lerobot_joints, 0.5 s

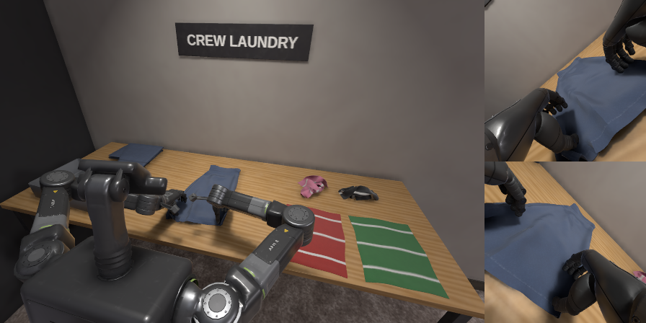R joints 104 31 -95 107 -125 70 -109, 555 -46 18, 1 1 -100, 97 23 2, 55, tips 15 11 124, 21 81 126, 4 80 125, -12 76 121, -28 77 109. L joints 111 48 -110 127 27 -69 94, 542 139 31, 34 -3 -94, -94 8 -34, 57, tips 17 -12 124, 21 -84 125, 4 -84 125, -13 -84 122, -28 -87 109. Torso joints 156. Base. Camera -153 -319 733, 84 20 -50, 24 -97 2
{"right_j1.pos": 104.2, "right_j2.pos": 30.8, "right_j3.pos": -95.1, "right_j4.pos": 106.7, "right_j5.pos": -124.6, "right_j6.pos": 70.0, "right_j7.pos": -109.4, "right_grip.pos": 57, "right_thumb_x.pos": 15.0, "right_thumb_y.pos": 10.6, "right_thumb_z.pos": 124.2, "right_index_x.pos": 20.8, "right_index_y.pos": 80.6, "right_index_z.pos": 125.5, "right_middle_x.pos": 3.5, "right_middle_y.pos": 80.4, "right_middle_z.pos": 125.2, "right_ring_x.pos": -12.0, "right_ring_y.pos": 75.8, "right_ring_z.pos": 121.4, "right_little_x.pos": -27.8, "right_little_y.pos": 77.0, "right_little_z.pos": 109.4, "left_j1.pos": 110.7, "left_j2.pos": 47.5, "left_j3.pos": -109.8, "left_j4.pos": 127.0, "left_j5.pos": 27.2, "left_j6.pos": -69.0, "left_j7.pos": 93.7, "left_grip.pos": 59, "left_thumb_x.pos": 16.9, "left_thumb_y.pos": -12.2, "left_thumb_z.pos": 124.3, "left_index_x.pos": 20.8, "left_index_y.pos": -84.0, "left_index_z.pos": 125.1, "left_middle_x.pos": 4.1, "left_middle_y.pos": -84.2, "left_middle_z.pos": 124.8, "left_ring_x.pos": -13.0, "left_ring_y.pos": -84.5, "left_ring_z.pos": 121.5, "left_little_x.pos": -27.6, "left_little_y.pos": -87.0, "left_little_z.pos": 109.4, "t1.pos": 156.4, "forward.pos": 0.0, "left.pos": 0.0, "turn_left.pos": 0.0}

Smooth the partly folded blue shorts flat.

{"right_j1.pos": 103.7, "right_j2.pos": 30.8, "right_j3.pos": -95.4, "right_j4.pos": 106.8, "right_j5.pos": -125.2, "right_j6.pos": 69.8, "right_j7.pos": -109.1, "right_grip.pos": 55, "right_thumb_x.pos": 15.0, "right_thumb_y.pos": 12.0, "right_thumb_z.pos": 124.5, "right_index_x.pos": 20.8, "right_index_y.pos": 79.6, "right_index_z.pos": 125.5, "right_middle_x.pos": 3.6, "right_middle_y.pos": 80.9, "right_middle_z.pos": 125.4, "right_ring_x.pos": -12.1, "right_ring_y.pos": 75.1, "right_ring_z.pos": 121.4, "right_little_x.pos": -27.7, "right_little_y.pos": 77.3, "right_little_z.pos": 109.4, "left_j1.pos": 110.8, "left_j2.pos": 54.4, "left_j3.pos": -110.9, "left_j4.pos": 128.9, "left_j5.pos": 25.9, "left_j6.pos": -65.3, "left_j7.pos": 90.6, "left_grip.pos": 68, "left_thumb_x.pos": 9.8, "left_thumb_y.pos": -3.5, "left_thumb_z.pos": 123.4, "left_index_x.pos": 20.7, "left_index_y.pos": -83.9, "left_index_z.pos": 125.0, "left_middle_x.pos": 4.3, "left_middle_y.pos": -84.5, "left_middle_z.pos": 124.6, "left_ring_x.pos": -13.0, "left_ring_y.pos": -84.7, "left_ring_z.pos": 121.5, "left_little_x.pos": -27.6, "left_little_y.pos": -86.7, "left_little_z.pos": 109.4, "t1.pos": 156.6, "forward.pos": 0.0, "left.pos": 0.0, "turn_left.pos": 0.0}
